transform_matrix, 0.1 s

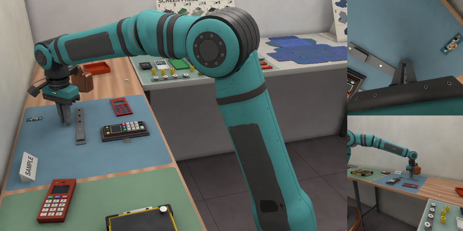R 782 -293 837, 0 0 -100, 97 -26 0, 8. Camera 267 543 1372, 16 -86 -49, -98 -18 0
matrix: 0.259 0.966 -0.003 0.782 0.966 -0.259 0.003 -0.293 0.002 -0.004 -1.000 0.837; gripper: 0.008

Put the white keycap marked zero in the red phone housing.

matrix: 0.254 0.967 -0.004 0.782 0.967 -0.254 0.004 -0.293 0.002 -0.005 -1.000 0.846; gripper: 0.007
